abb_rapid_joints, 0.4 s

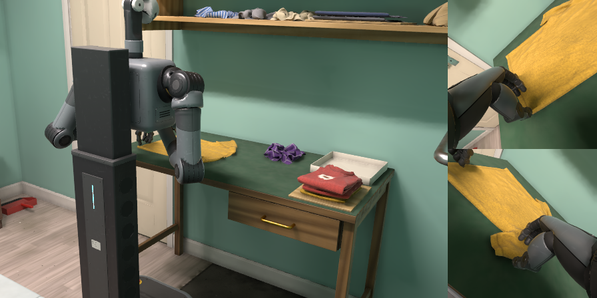R joints -10 14 -59 128 -28 -83 43, 354 2 36, 1 0 -100, 98 17 1, 40, tips 16 19 124, 26 75 125, 6 75 125, -15 75 121. L joints -27 25 -7 137 12 -70 15, 400 292 35, 0 1 -100, -100 3 0, 38, tips 16 -20 124, 26 -74 124, 6 -74 124, -15 -74 121. Torso joints 656. Base. Camera -1134 -1156 637, 80 52 -29, 55 -84 3
T_ROB_R: MoveAbsJ [-10.5,14.1,-58.7,127.5,-27.6,-83.2,43.0], vmax, fine, tool0;
T_ROB_R: g_MoveTo 39.7;
T_ROB_R: Set_thumb [16.3,18.7,123.6];
T_ROB_R: Set_index [26.1,74.7,124.8];
T_ROB_R: Set_middle [5.6,75.1,124.6];
T_ROB_R: Set_ring [-15.1,75.3,121.1];
T_ROB_L: MoveAbsJ [-26.9,24.5,-6.9,137.5,11.6,-70.1,14.9], vmax, fine, tool0;
T_ROB_L: g_MoveTo 37.5;
T_ROB_L: Set_thumb [16.5,-19.8,123.6];
T_ROB_L: Set_index [26.0,-73.9,124.4];
T_ROB_L: Set_middle [5.6,-73.8,124.4];
T_ROB_L: Set_ring [-15.0,-74.2,121.0];
Set_torso [656.3];
Set_base [0.0,0.0,0.0];

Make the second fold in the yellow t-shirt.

T_ROB_R: MoveAbsJ [-10.5,14.5,-57.9,125.2,-27.0,-80.6,43.7], vmax, fine, tool0;
T_ROB_R: g_MoveTo 39.6;
T_ROB_R: Set_thumb [16.3,18.4,123.6];
T_ROB_R: Set_index [25.8,74.8,124.8];
T_ROB_R: Set_middle [5.6,75.1,124.5];
T_ROB_R: Set_ring [-14.9,75.4,121.1];
T_ROB_L: MoveAbsJ [-27.0,24.0,-7.8,135.2,10.7,-67.7,14.6], vmax, fine, tool0;
T_ROB_L: g_MoveTo 37.3;
T_ROB_L: Set_thumb [16.6,-19.6,123.6];
T_ROB_L: Set_index [25.8,-73.5,124.4];
T_ROB_L: Set_ring [-14.8,-74.2,121.0];
Set_base [0.0,0.3,0.0];
